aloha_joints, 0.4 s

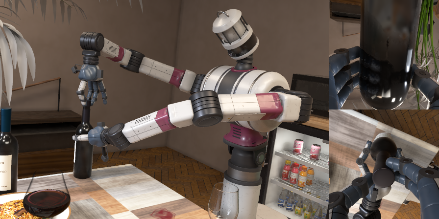R joints 123 46 85 79 -78 -101 -173, 627 -323 309, 0 0 -100, -90 -44 0, 24, tips 0 -22 144, 23 12 146, 0 20 146, -23 79 145. L joints 103 -15 52 51 54 -25 142, 628 -326 167, 12 -96 -25, 99 13 0, 65, tips 0 44 145, 23 -39 146, 0 -39 146, -23 -37 146. Torso joints 148. Camera 1202 914 540, -60 -78 -17, -80 59 10
[1.791, -0.260, 0.914, 0.898, 0.949, -0.443, 2.486, 0.51, 0.000, 0.044, 0.145, 0.023, -0.039, 0.146, 0.000, -0.039, 0.146, -0.023, -0.037, 0.146, 2.143, 0.811, 1.481, 1.385, -1.365, -1.771, -3.014, 0.19, 0.000, -0.022, 0.144, 0.023, 0.012, 0.146, 0.000, 0.020, 0.146, -0.023, 0.079, 0.145, 0.148]

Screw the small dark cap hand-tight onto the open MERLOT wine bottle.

[1.790, -0.261, 0.912, 0.894, 0.948, -0.447, 2.488, 0.40, 0.000, 0.017, 0.139, 0.023, -0.024, 0.144, 0.000, -0.022, 0.144, -0.023, -0.022, 0.144, 2.137, 0.815, 1.476, 1.394, -1.369, -1.760, -3.003, 0.08, 0.000, -0.006, 0.138, 0.023, -0.001, 0.141, 0.000, 0.004, 0.140, -0.023, 0.078, 0.145, 0.148]
